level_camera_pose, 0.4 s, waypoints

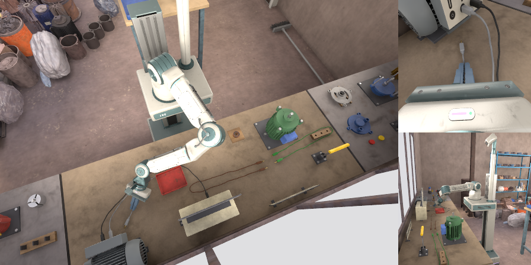R -304 1021 40, -32 62 -71, -91 -1 41, 2. Base. Camera 1044, 2 92 40, 100 -2 0
R424755260468562429409499541002 B500500500

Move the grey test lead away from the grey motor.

R425755261468562429408499540000
